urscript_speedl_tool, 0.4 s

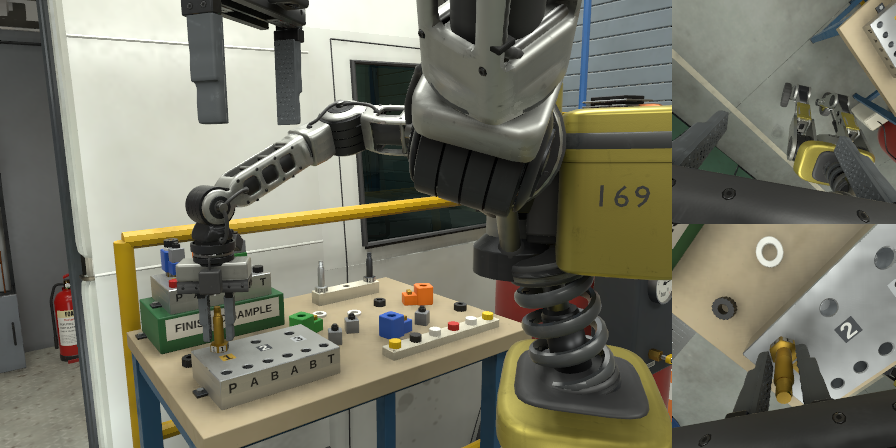R -198 314 813, 0 100 0, 100 0 3, 25. L -66 -21 442, 0 100 0, 37 0 93, 110. Base. Camera 391, 0 17 99, 100 2 0

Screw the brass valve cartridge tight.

speedl(in_tool([0.001, -0.001, 0.000, 0.01, 0.00, -2.16]), a=5) # right
rq_move(197) # right
speedl(in_tool([0.000, 0.000, 0.000, 0.00, 0.00, 0.00]), a=5) # left
rq_move(0) # left
set_base([0.000, 0.000, 0.000])
